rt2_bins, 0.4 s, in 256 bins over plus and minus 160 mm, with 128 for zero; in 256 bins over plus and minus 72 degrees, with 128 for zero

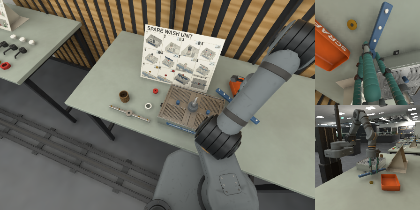R 534 -65 869, 1 0 -100, -87 -50 0, 49. Base. Camera 2 192 1579, 46 17 -87, 35 -94 0

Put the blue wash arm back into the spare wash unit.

0 118 147 199 127 128 133 177 128 128 128
